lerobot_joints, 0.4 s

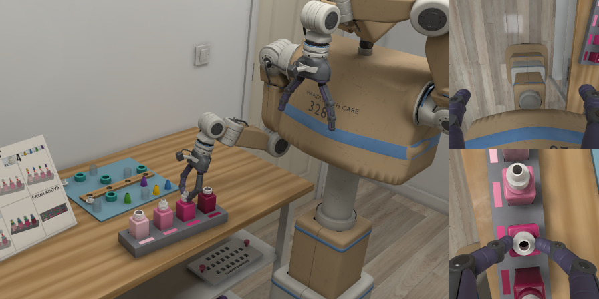R joints -11 -1 13 129 3 -99 89, 313 -357 123, 32 -8 -95, -25 -97 0, 22, tips 0 -20 146, 0 19 146. L joints 153 -7 -108 88 -63 64 -81, 283 19 509, 0 0 -100, 0 -100 0, 126, tips 0 75 146, 0 -74 147. Torso joints 684. Base. Camera 1285 672 973, -67 -60 -44, -70 72 7
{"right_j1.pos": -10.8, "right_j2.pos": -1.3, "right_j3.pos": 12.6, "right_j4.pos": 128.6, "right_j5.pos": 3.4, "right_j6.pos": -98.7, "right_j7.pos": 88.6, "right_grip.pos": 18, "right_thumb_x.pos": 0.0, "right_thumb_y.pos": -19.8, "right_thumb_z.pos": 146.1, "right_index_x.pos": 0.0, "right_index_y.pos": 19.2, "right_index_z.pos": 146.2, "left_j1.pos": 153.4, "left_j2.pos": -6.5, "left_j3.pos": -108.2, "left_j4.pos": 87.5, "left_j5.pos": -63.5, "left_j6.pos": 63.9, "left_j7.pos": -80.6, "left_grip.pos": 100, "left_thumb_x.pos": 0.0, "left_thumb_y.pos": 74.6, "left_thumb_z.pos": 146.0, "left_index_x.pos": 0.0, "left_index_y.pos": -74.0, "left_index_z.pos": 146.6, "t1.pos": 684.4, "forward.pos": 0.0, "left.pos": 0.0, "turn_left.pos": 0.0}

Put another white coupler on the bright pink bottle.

{"right_j1.pos": -9.1, "right_j2.pos": -0.9, "right_j3.pos": 13.0, "right_j4.pos": 131.2, "right_j5.pos": 3.6, "right_j6.pos": -103.0, "right_j7.pos": 88.0, "right_grip.pos": 29, "right_thumb_x.pos": 0.0, "right_thumb_y.pos": -27.0, "right_thumb_z.pos": 146.3, "right_index_x.pos": 0.0, "right_index_y.pos": 26.9, "right_index_z.pos": 146.6, "left_j1.pos": 153.4, "left_j2.pos": -6.5, "left_j3.pos": -108.2, "left_j4.pos": 87.5, "left_j5.pos": -63.5, "left_j6.pos": 63.9, "left_j7.pos": -80.6, "left_grip.pos": 100, "left_thumb_x.pos": 0.0, "left_thumb_y.pos": 74.6, "left_thumb_z.pos": 146.0, "left_index_x.pos": 0.0, "left_index_y.pos": -74.0, "left_index_z.pos": 146.6, "t1.pos": 684.4, "forward.pos": 0.1, "left.pos": 0.0, "turn_left.pos": 0.0}
